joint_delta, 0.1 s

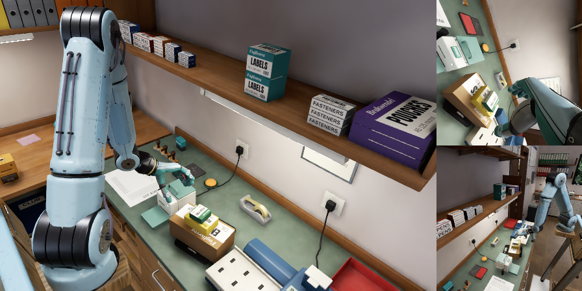R joints -45 31 -1 144 -114 46 130, 551 111 1128, 17 -49 -85, 96 28 3, 81, tips 15 -2 124, 21 95 126, 4 95 126, -12 96 121, -27 96 106. Torso joints 876. Camera 101 -554 1837, 58 61 -54, 74 -67 4

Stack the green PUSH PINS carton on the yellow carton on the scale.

done
